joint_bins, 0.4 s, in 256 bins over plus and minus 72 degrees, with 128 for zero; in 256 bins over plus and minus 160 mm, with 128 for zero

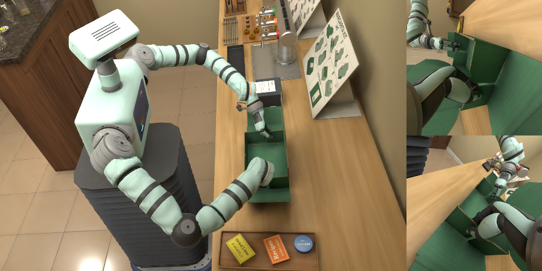R joints 50 49 -49 94 110 -73 -25, 473 -129 53, 0 0 -100, 7 100 0, 0, tips 12 32 104, 18 41 105, 3 42 105. L joints 54 49 -62 97 79 -40 -41, 530 92 46, 54 -4 -84, 7 100 0, 0, tips 12 -33 104, 18 -42 106, 4 -43 104. Torso joints 256. Base. Camera 489 -917 1116, -15 69 -71, 98 4 -18

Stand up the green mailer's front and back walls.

128 128 128 127 129 128 127 1 128 128 128 128 128 128 128 128 128 108 125 139 137 81 142 132 0 128 128 128 128 128 128 128 128 128 128 128 128 128
